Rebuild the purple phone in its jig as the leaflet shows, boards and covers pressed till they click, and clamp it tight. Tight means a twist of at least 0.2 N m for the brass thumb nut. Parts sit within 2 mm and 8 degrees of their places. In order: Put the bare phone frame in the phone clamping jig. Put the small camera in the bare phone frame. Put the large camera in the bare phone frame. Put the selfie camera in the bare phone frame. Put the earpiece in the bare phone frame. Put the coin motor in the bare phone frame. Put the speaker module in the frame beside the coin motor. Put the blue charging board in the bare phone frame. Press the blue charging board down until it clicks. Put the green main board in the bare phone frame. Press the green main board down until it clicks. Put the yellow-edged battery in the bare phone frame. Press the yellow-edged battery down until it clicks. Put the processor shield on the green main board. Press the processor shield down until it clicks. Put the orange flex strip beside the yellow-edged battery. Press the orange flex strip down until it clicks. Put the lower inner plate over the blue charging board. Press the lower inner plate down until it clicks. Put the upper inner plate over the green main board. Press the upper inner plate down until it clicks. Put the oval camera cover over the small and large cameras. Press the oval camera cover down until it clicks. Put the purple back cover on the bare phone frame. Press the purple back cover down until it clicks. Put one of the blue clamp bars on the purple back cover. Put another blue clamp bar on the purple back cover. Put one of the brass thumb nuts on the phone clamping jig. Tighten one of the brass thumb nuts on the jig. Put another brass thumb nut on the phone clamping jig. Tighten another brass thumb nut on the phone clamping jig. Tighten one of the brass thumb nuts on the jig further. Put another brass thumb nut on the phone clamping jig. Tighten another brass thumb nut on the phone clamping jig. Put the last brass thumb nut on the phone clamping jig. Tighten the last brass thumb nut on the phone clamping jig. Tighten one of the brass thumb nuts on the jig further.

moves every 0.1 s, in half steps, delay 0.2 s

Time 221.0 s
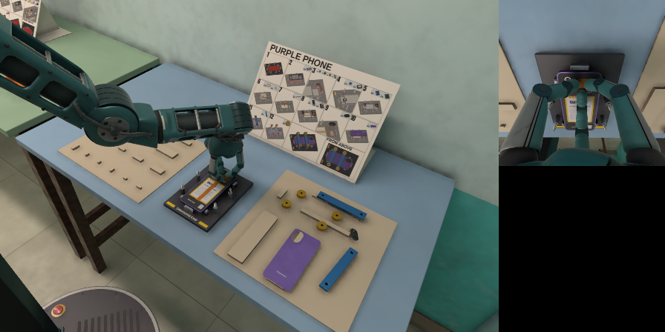C543 R494669426500600501543501410011t500486652i512507652m488507652e445593383

R502462501t500496501i504502501
R500440500t500499500i501501500
R496456499t500501500i499500500m501500500
R496482499
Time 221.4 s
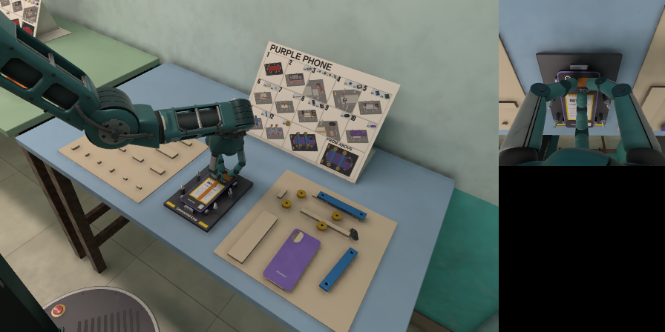C543 R494664426500600500543500410018t500482653i515509653m485509653e443595382

hold
hold
hold
hold
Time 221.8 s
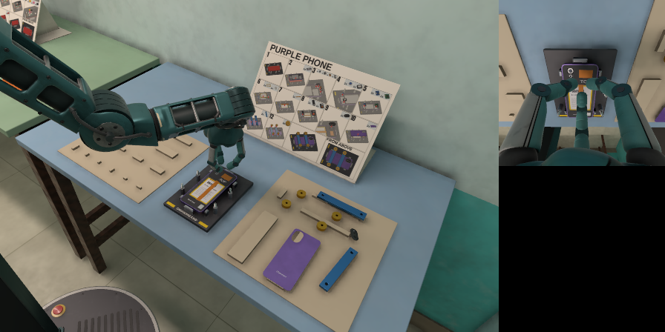C543 R493660426500600500543500410016t500484653i514508653m486508653e442595382

B500500496
B500500484
B500500466
R502500499 B500500450
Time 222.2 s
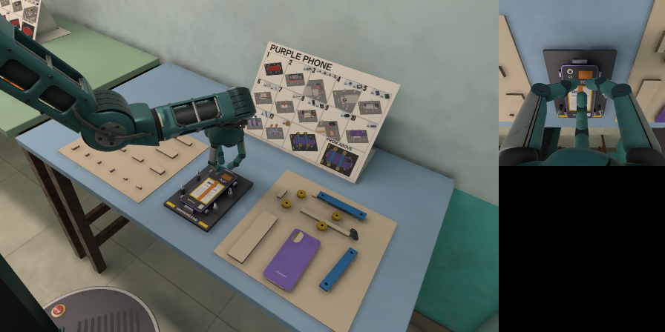C543 R494660425500600500543500410016t500484653i514508653m486508653e443595381

R503500497 B500500439
B500500433
B500500432
B500500437
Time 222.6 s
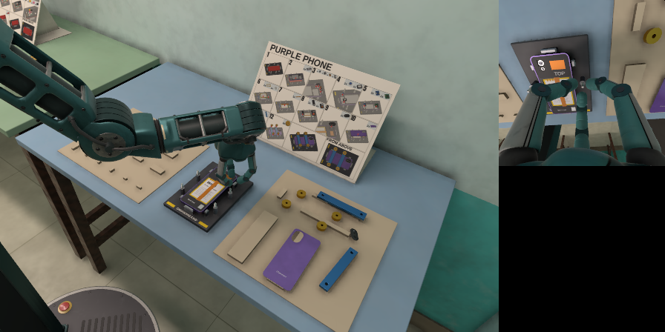C543 R504660407500600500529500404016t500484653i514508653m486508653e446595370

B500500449
B500500464
B500500482
R499500502 B504500495
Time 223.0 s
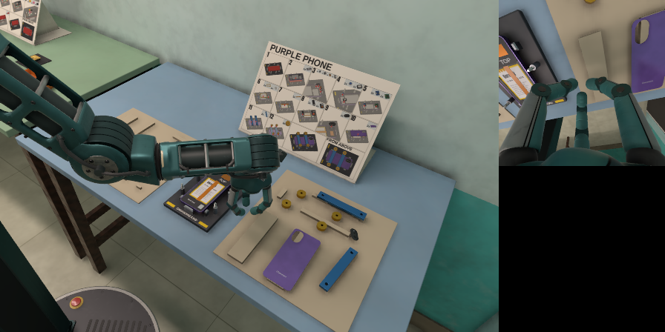C543 R510660384500600500512500401016t500484653i514508653m486508653e448595359

R499500504 B513500501
B525500502
B537500501
B548500501
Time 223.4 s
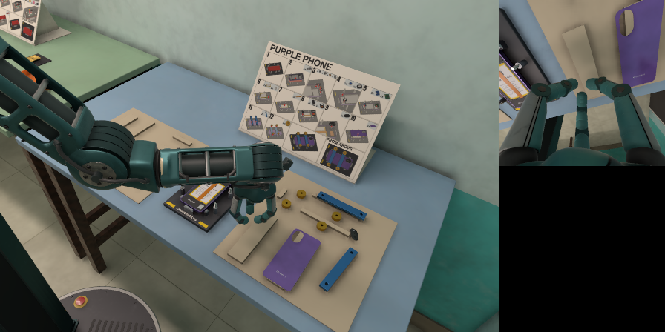C543 R513659382500600500510500401016t500484653i514508653m486508653e452595358

B556500501
B562500501
B566500501
B568500501
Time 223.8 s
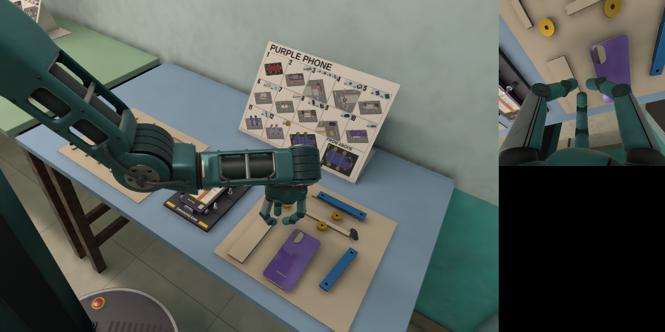C543 R535660381500600500510500401016t500484653i514508653m486508653e475595357

B566500501
B563500501
B558500501
B550500501
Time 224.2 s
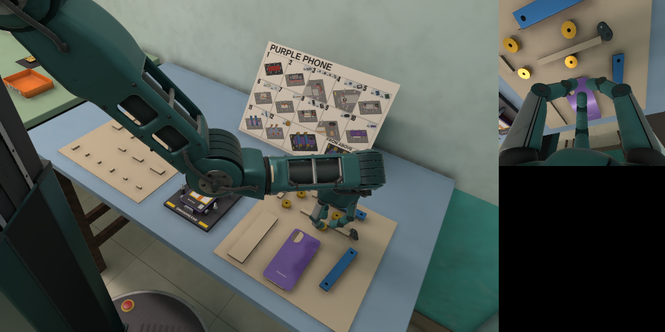C543 R563660380500600500511500401016t500484653i514508653m486508653e503595355

B540500500
B529500500
B517500500
hold
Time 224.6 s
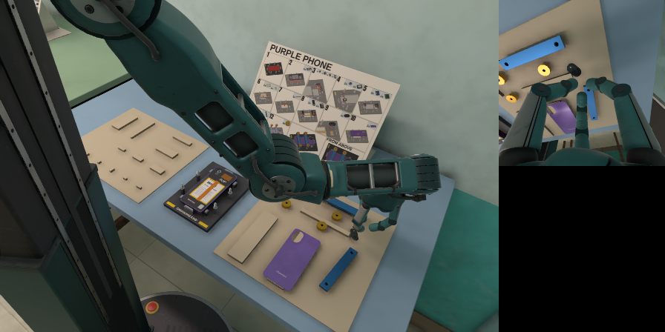C543 R583660379499600500511500401016t500484653i514508653m486508653e521595354

hold
hold
hold
hold
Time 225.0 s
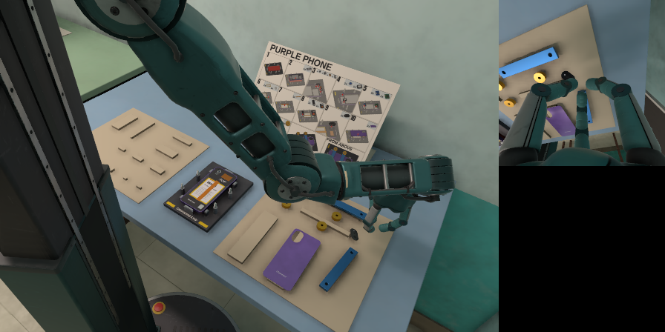C543 R585660379500600500511500401016t500484653i514508653m486508653e522595354

hold
hold
hold
hold
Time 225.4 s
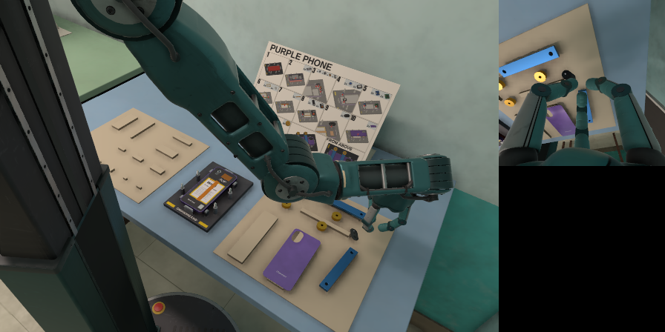C543 R585660379500600500511500401016t500484653i514508653m486508653e522595354

hold
Re500506500
R502498501e498516499
R500498500e498526499
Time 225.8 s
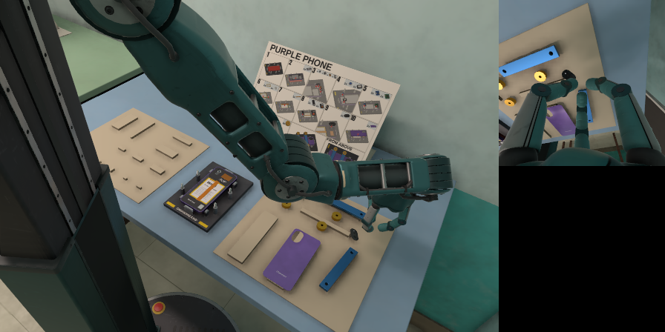C543 R585660379500600500511500401016t500484653i514508653m486508653e522595354

Re498532499
Re500536500
Re500538500
Re502538501
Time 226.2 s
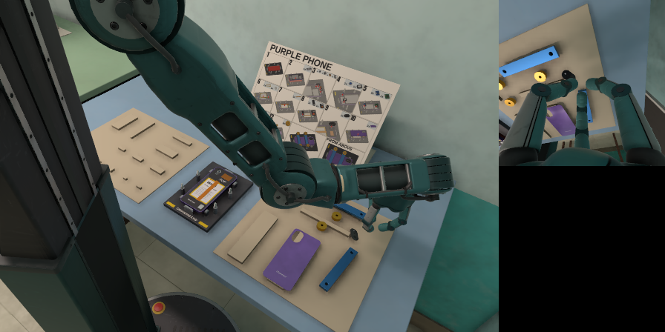C543 R585660379500600500511500401016t500484653i514508653m486508653e521602354

Re504538501
R500500500e504534501
Re504528501
R500500500e504522501
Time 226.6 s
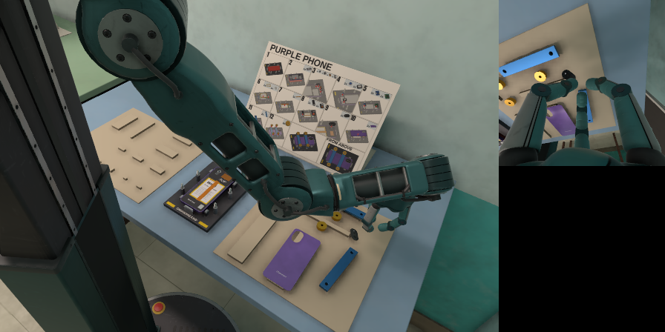C543 R585660379500600500511500401016t500484653i514508653m486508653e522610354

R500502500e504516501
hold
hold
hold
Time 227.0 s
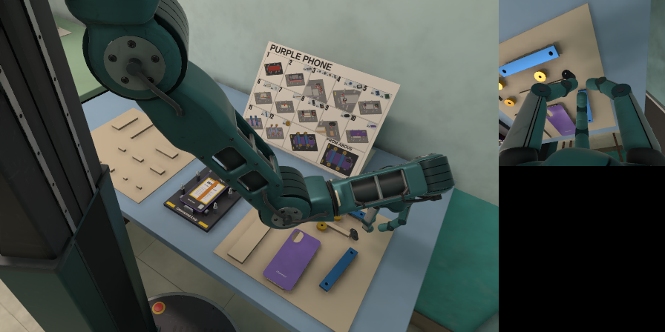C543 R585660379500600500511500401016t500484653i514508653m486508653e522613354

R500500500
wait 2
R503500503499490498500t500496500i503502500m497502500
R507500504499476496500
R526500509496462484500
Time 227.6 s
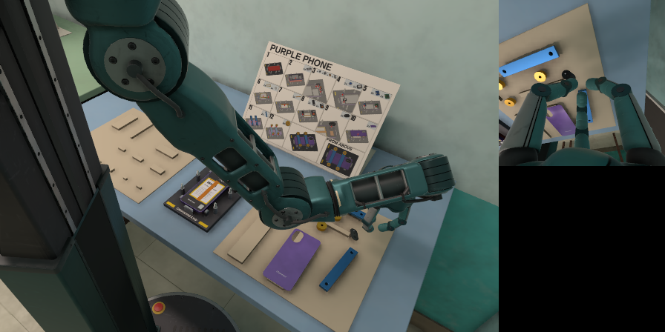C543 R585660379500600500511500401016t500484653i514508653m486508653e523613355

R551502512496452470500
R560500515493446465500
R554500515491442466500
R547500517488440470500
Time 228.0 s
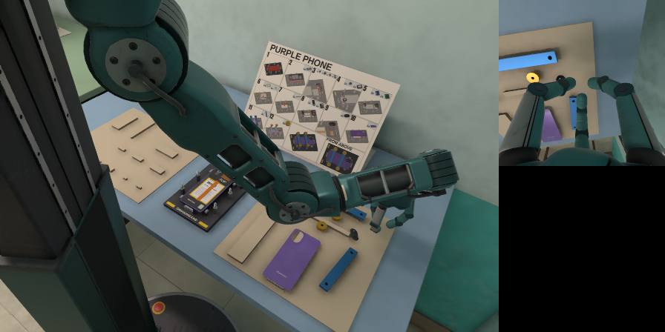C543 R593660381515599500539494408023t500480653i517510653m483510653e527610357

R539500517485440473500
R532498517482438474500
R527500516480438476500
R520500516479438479500
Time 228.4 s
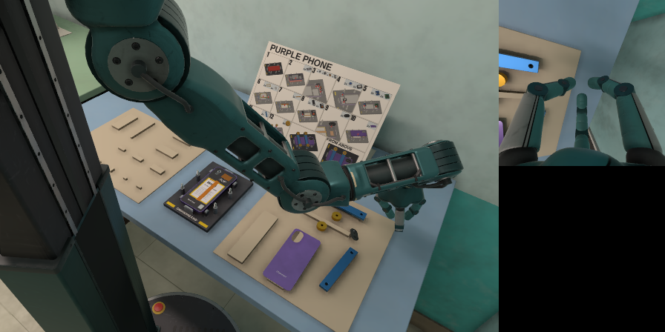C543 R603660384535593502571474434023t500480653i517510653m483510653e530606360

R513500514478438481500
R507500512478438483500
R501500511475438485500
R497500510475436487500
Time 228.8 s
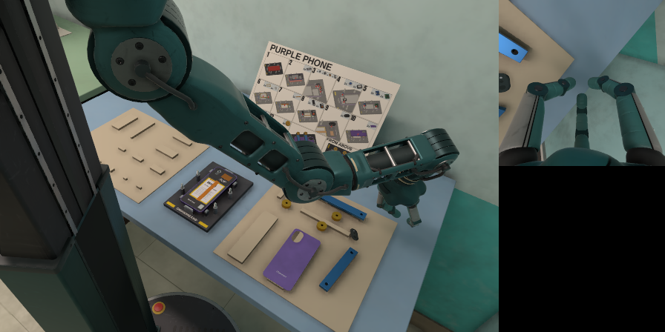C543 R607660388547588507586455476023t500480653i517510653m483510653e531605364

R495500511476436489500
R495500509476438489500
R496498507477438487500
R495498505476436489500
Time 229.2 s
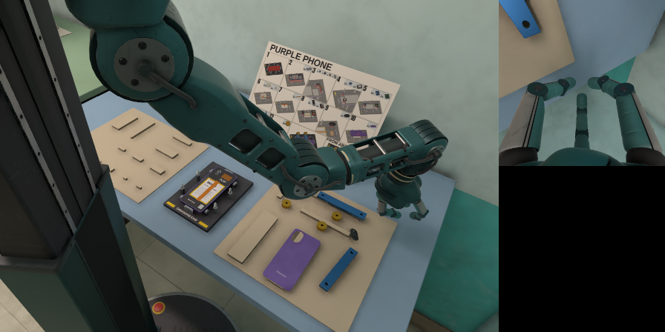C543 R606660390550585516579447530023t500480653i517510653m483510653e528606367

R489500503477436492500
R485502500479436494500
R480502497478436496500
R474504495477436502500
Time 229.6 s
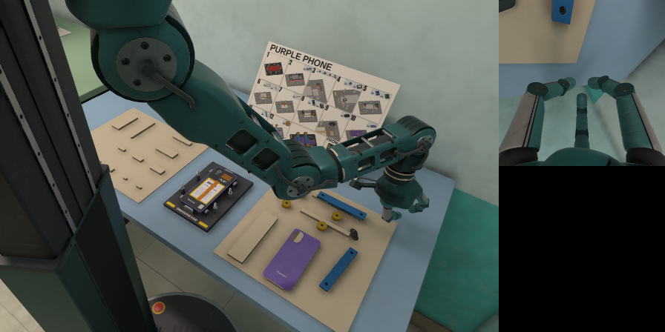C543 R605660391547584525556449566023t500480653i517510653m483510653e525609367

R469508493478436506500
R463510490480436511500
R458512486482436514500
R454510485483436518500
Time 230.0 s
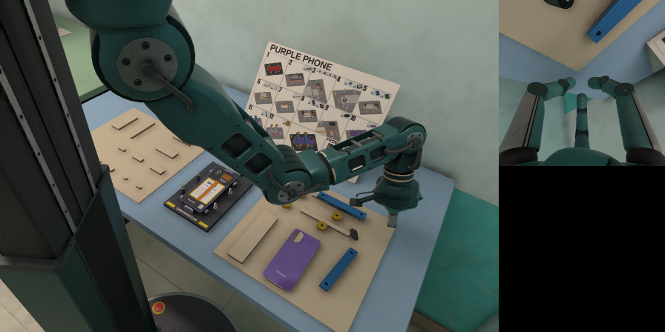C543 R599661390532590530519463591023t500480653i517510653m483510653e521612366

R450512484486436521500
R452510485490436522500
R458510486492436521500
R469508491495434517500
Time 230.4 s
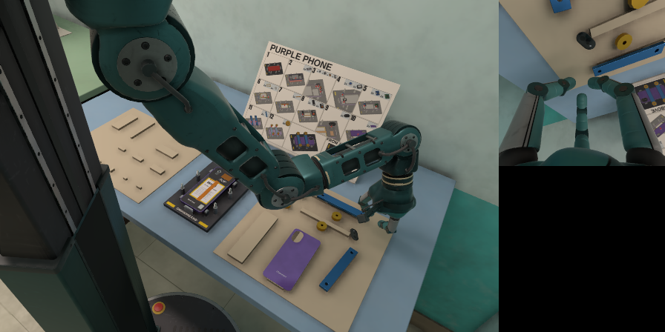C543 R588663386506596529479473594023t500480653i517510653m483510653e519614365

R481506495499432512500
R490506497502432507500
R496506499503432505500
R500508500503432505500
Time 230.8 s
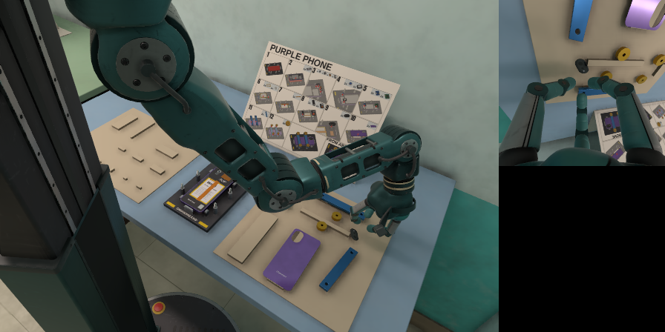C543 R582665384483596523440471575023t500480653i517510653m483510653e519614364

R502506501503432505500
R501506502503436503500
R501506502501444502500
R500508500501456502500
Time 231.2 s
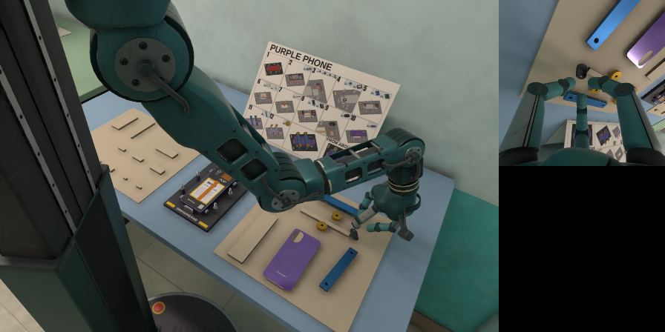C543 R581666384470594513413467537023t500480653i517510653m483510653e521613364

R500506500501468502500
R500502500502482501500
hold
R500500500
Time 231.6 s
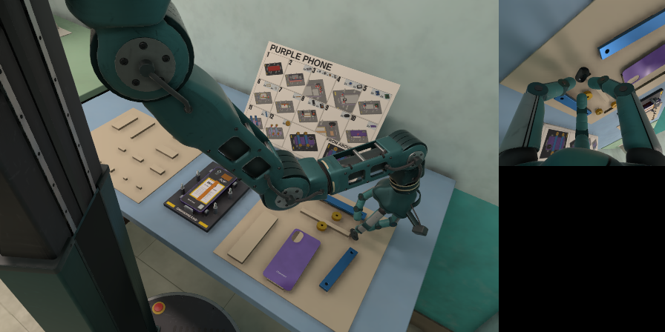C543 R581668384465594504407465510023t500480653i517510653m483510653e522612364

R500500500500500500500
Rt500502500i498499500m502499500
R496494499499506498500t500506500i495497500m505497500
R490488497499514496500
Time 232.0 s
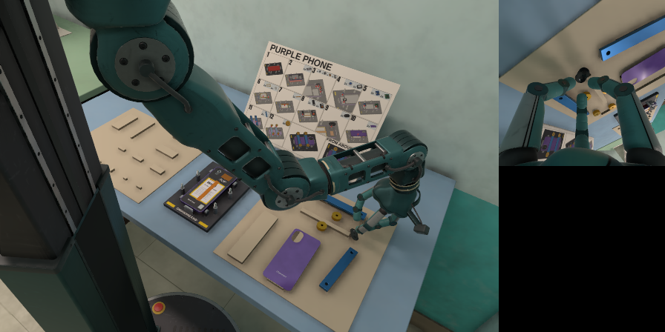C543 R582667384465594504407465508023t500480653i517510653m483510653e522612364

R487488496496528491500t500506500i495497500m505497500
R488494497494544484500t500506500i495497500m505497500
R490498499493554479500t500506500i495497500m505497500
R492498500491556481500t500506499i495497499m505497499
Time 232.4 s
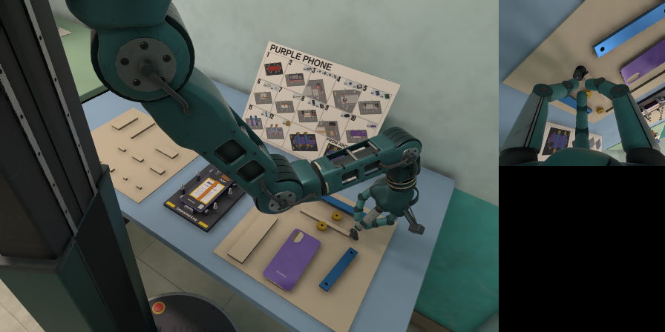C543 R580666384474596508408472528009t500488653i511507653m489506653e517616364

R492500500488556482500t500506499i494497499m506497499
R492500500486556484500t500502499i497498499m503498499
R492500500485552486500t500504498i495497497m505497497
R494500500487546488500t500505498i494497497m506497497
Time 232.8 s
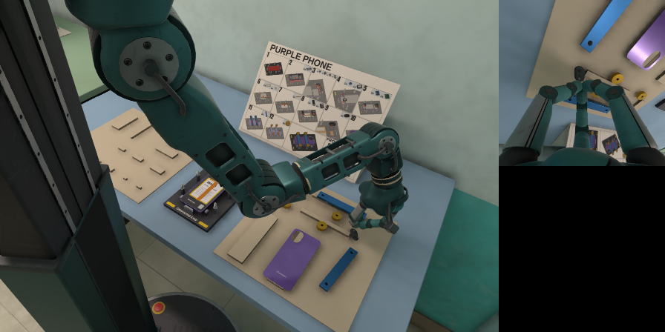C543 R578665384491599508424488564000t500492653i508504653m493504653e510619365

R494500500488536490500t500505498
R496500501491526495500
R498500501494516498500
R498500499498506499500
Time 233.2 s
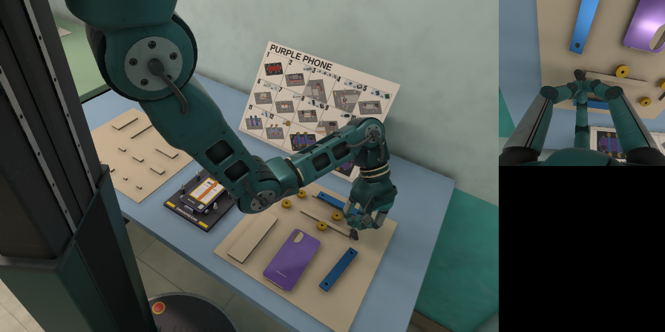C543 R577665383500600501444499583000t500493653i507504653m493504653e510619368

hold
hold
R501516498
R502530499
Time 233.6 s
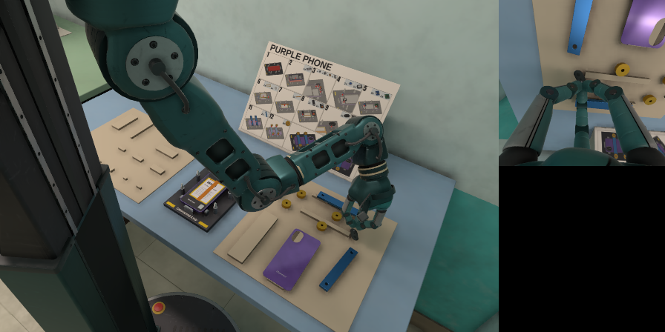C543 R577665383500600500446500584000t500493653i507504653m493504653e510618368

R501532498
R500524500
R500518500
R500512500
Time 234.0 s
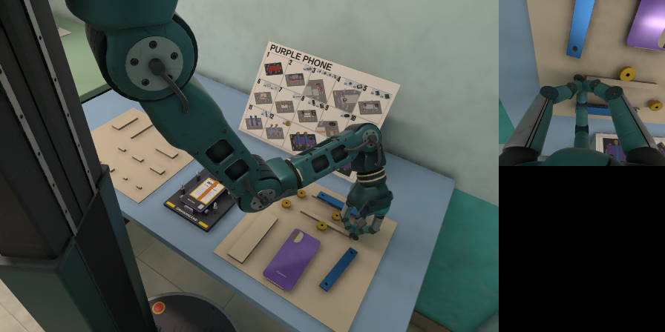C543 R577671383500600500446500584000t500493653i507504653m493504653e509619368

R504508501
R510504501
R515500500t500504498m505497497
R513498499i495497497
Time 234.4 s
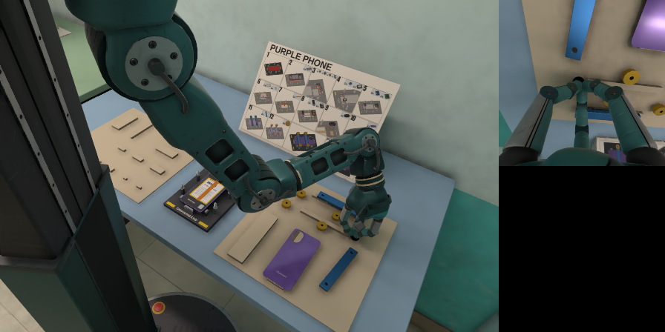C543 R578673383500600500446500584000t500493653i507504653m493504653e510618368

R506490500t500502498i497498498m503498498
R502482501t500498499i500500499m499500499
R500484500t500496500i503502500m497502500
hold
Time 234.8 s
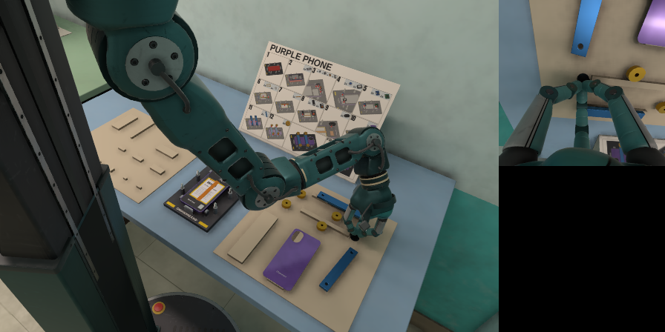C543 R580671383500600500446500584000t500492652i507504653m493504653e511618369

Rt500498500i502501500m498501500
hold
R500498500t500498500i502501500m498501500
R498492501500494500500t500493500i507504500m493504500
R496486501500484500500t500492500i507504500m493504500
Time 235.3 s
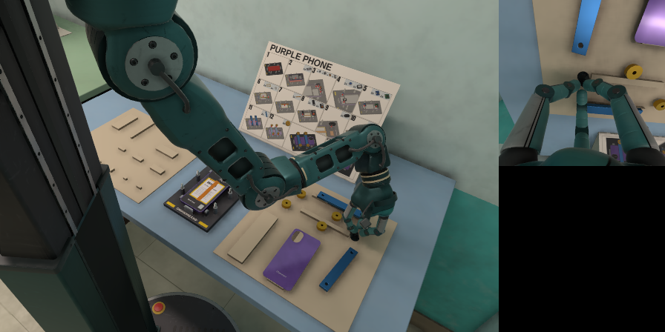C543 R580670383500600500446500584007t500488652i510506653m490506653e511618369

R496488501500466500500
R498494501500452500500
R498500499500444500500
R498500499500444500500
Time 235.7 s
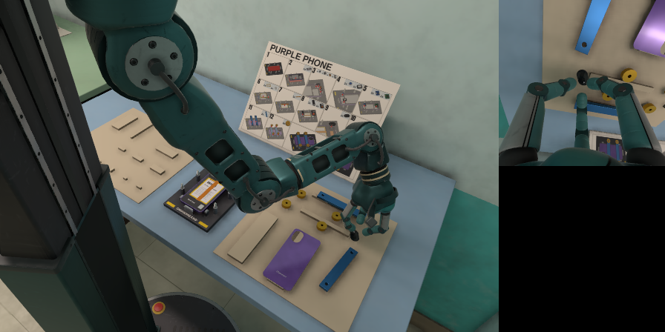C543 R579668383500600500425500567022t500480652i517510653m483510653e508620367

R498500499500444500500
R498500501501444498500
R498500501501450498500
R498500499502456501500
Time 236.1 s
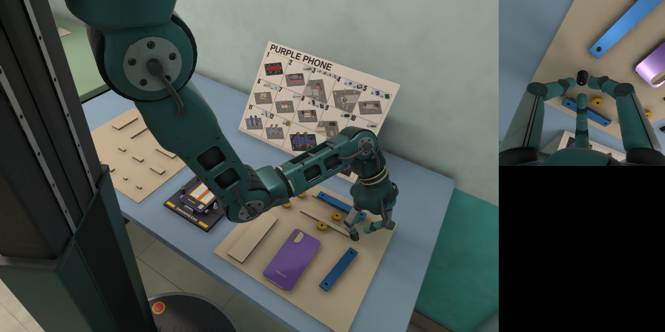C543 R579668383500600499407500536023t500480652i517510653m483510653e503622363

R500500500502466501500
R500500500500476500500
R500500500500488500500
hold
